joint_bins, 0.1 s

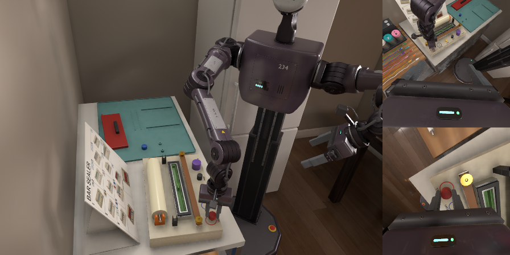R joints 86 0 -113 52 -69 10 124, 572 -20 970, 0 0 -100, 35 -94 0, 26. L joints 139 66 -127 103 -62 54 49, 469 219 1287, -2 -67 -74, -100 3 0, 110. Torso joints 877. Base. Camera 1256 188 1830, -75 -35 -57, -46 89 6

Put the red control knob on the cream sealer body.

126 126 127 123 129 129 126 42 127 127 128 127 128 128 128 255 128 128 128 128
